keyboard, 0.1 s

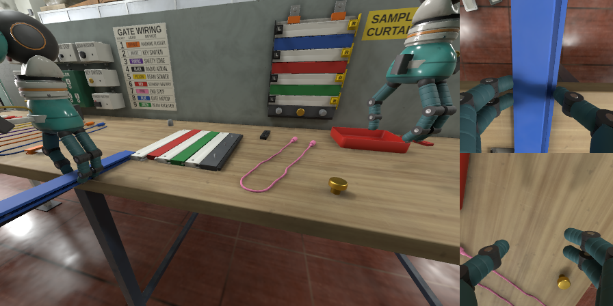R 339 91 333, 0 100 -1, 14 -1 -99, 63, tips 0 -41 146, 12 40 146, -12 39 147. L -323 176 300, -1 100 -3, -96 0 29, 42, tips 0 28 145, 12 -31 146, -12 -32 146. Base. Head 0 24. Camera 1055, 0 41 91, 100 0 0

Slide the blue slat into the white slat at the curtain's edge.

L> d3 w9 x15
